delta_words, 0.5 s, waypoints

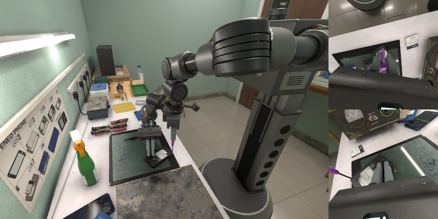R -62 492 492, 9 51 -85, -99 0 -11, 8. L 39 404 509, 0 100 0, -13 0 -99, 16. Camera 521, 0 48 88, 100 0 0

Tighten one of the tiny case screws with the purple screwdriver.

R down 3 tipaway 0 open 1 L left 4 down 2 near 1 cw 55 close 16
